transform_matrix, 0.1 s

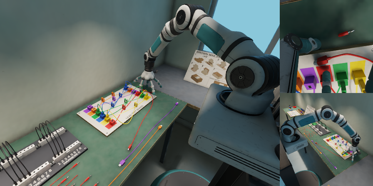R 593 -343 801, 0 2 -100, -35 94 2, 118, tips 0 -28 146, 111 -36 129, 69 94 130, -33 45 153, -110 -36 130. Base. Camera 162 532 1367, 41 -74 -54, -85 -52 7
matrix: -0.938 -0.346 0.003 0.593 -0.345 0.938 0.020 -0.343 -0.010 0.017 -1.000 0.801; gripper: 0.118; thumb: 0.000 -0.028 0.146; index: 0.111 -0.036 0.129; middle: 0.069 0.094 0.130; ring: -0.033 0.045 0.153; little: -0.110 -0.036 0.130
base: 0.000 0.000 0.000

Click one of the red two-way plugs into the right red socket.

matrix: -0.938 -0.345 0.003 0.590 -0.345 0.938 0.020 -0.356 -0.010 0.017 -1.000 0.807; index: 0.112 -0.036 0.129; middle: 0.069 0.095 0.129; little: -0.111 -0.036 0.129
